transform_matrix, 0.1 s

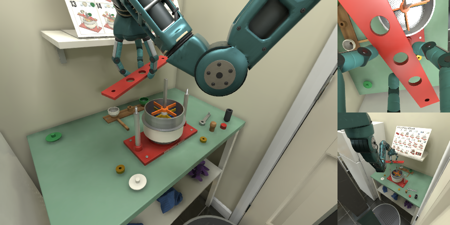R 434 167 1085, 5 -14 -99, -83 54 -12, 54, tips 0 -33 151, 34 19 156, -30 17 153. Base. Camera 1 360 1237, 68 -50 -53, -55 -83 6
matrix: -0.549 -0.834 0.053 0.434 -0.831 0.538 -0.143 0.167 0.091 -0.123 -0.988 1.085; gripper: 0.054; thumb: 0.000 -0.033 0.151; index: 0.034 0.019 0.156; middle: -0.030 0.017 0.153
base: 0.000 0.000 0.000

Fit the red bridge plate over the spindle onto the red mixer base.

matrix: -0.520 -0.854 -0.017 0.425 -0.850 0.520 -0.086 0.121 0.082 -0.031 -0.996 1.084; gripper: 0.040; thumb: 0.000 -0.028 0.150; index: 0.020 0.011 0.152; middle: -0.024 0.014 0.151
